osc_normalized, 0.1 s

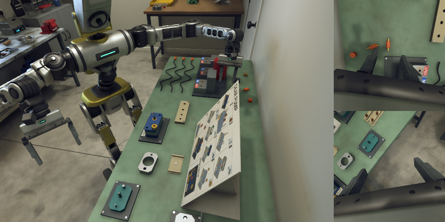R 439 -371 1064, 47 -2 -88, -6 -100 0, 110. L 492 422 995, 11 -23 -97, -90 -44 0, 51. Base. Camera 994 -357 1558, -61 46 -65, 65 76 -6

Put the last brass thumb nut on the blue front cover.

[0.000, 0.000, 0.000, 0.000, 0.000, 0.000, -1.00, -0.008, 0.117, -0.002, -0.018, -0.019, 0.210, 0.06, 0.000, 0.000, 0.000]
